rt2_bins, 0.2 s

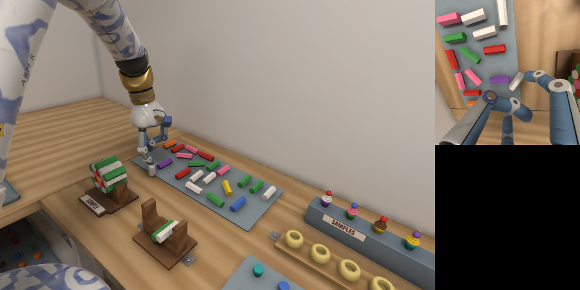R 543 169 892, 11 -14 -98, -67 72 -18, 58, tips 0 28 102, 36 20 147, -35 20 147. Base. Camera 81 -240 1252, 79 39 -48, 47 -88 7

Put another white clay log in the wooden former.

0 131 132 120 129 128 131 151 128 128 128 128 128 128 128 128 128 128 128 128
